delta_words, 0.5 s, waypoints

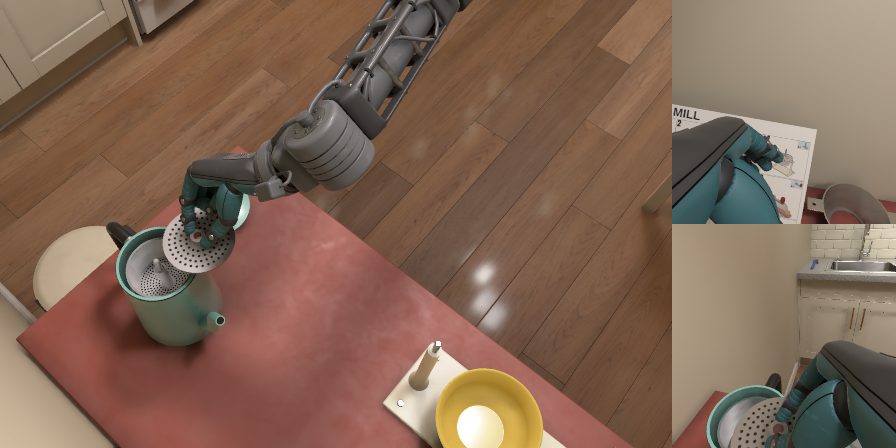R -155 701 361, -37 83 -43, -76 0 65, 4, tips 15 33 125, 16 61 126, 7 44 67, -10 41 60. L 334 577 2, -61 76 22, 32 -2 95, 96, tips 15 12 123, 21 -106 124, 4 -106 125, -13 -107 122. Camera 915, 2 88 47, 100 -2 0

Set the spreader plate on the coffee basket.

R left 63 down 9 near 14 tipaway 0 close 4t502509497i501491497m500500498r500501498 L right 0 tipaway 0
